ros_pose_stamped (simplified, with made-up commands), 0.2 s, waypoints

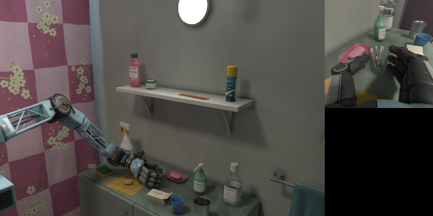R 922 -92 59, 37 -88 -29, -92 -39 -1, 52, tips 0 -39 176, 30 34 178, 0 36 178, -30 34 178. Camera -119 -974 805, 75 62 -25, 64 -77 -1
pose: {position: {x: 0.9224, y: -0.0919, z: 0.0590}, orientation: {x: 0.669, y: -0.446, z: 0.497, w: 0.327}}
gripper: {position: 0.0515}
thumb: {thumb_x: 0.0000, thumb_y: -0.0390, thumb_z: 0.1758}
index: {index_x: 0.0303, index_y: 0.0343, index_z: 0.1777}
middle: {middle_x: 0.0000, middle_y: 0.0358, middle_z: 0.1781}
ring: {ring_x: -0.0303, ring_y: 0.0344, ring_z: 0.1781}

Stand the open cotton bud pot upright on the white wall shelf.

pose: {position: {x: 0.9124, y: -0.0928, z: 0.1010}, orientation: {x: 0.669, y: -0.451, z: 0.494, w: 0.324}}
gripper: {position: 0.0367}
thumb: {thumb_x: 0.0000, thumb_y: -0.0310, thumb_z: 0.1742}
index: {index_x: 0.0303, index_y: 0.0304, index_z: 0.1769}
middle: {middle_x: 0.0000, middle_y: 0.0311, middle_z: 0.1771}
ring: {ring_x: -0.0303, ring_y: 0.0294, ring_z: 0.1771}
